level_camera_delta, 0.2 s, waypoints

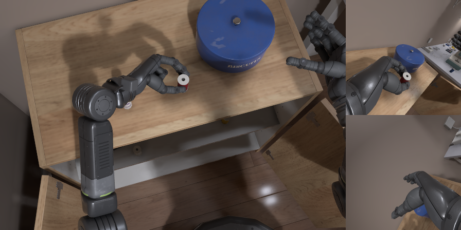R 254 672 362, -86 -14 50, 49 10 87, 96, tips 15 -12 123, 21 106 124, 4 106 125, -13 107 122, -28 104 102. L 19 840 344, 83 55 -9, -11 0 -99, 20, tips 16 -27 124, 24 -62 125, 6 -63 125, -10 -43 56, -22 -41 51. Camera 1306, 0 96 29, 100 0 0

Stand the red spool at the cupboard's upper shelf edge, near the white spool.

R500500500 L513509447499483500485t501486496i499508498m499508497r500500500l500500500
